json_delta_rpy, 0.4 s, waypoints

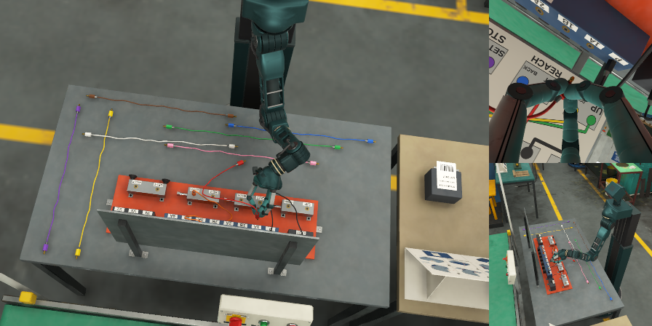R 600 14 165, 80 -17 -57, 14 98 -10, 0, tips 0 -12 151, 0 0 146, -11 6 151. Base. Camera 1162 -113 1927, -39 3 -92, -6 100 6

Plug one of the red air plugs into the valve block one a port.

{"arm": {"position": {"x": 28.4, "y": 3.8, "z": -38.3}, "rotation": {"roll": -6.6, "pitch": 13.0, "yaw": -1.1}, "grip": 0.02, "thumb": {"thumb_x": 1.0, "thumb_y": 16.0, "thumb_z": -9.5}, "index": {"index_x": -12.0, "index_y": -7.0, "index_z": -10.0}, "middle": {"middle_x": 23.0, "middle_y": -16.0, "middle_z": -19.0}}, "base": {"forward": -0.1, "left": 0.0, "turn_left": 0.0}}
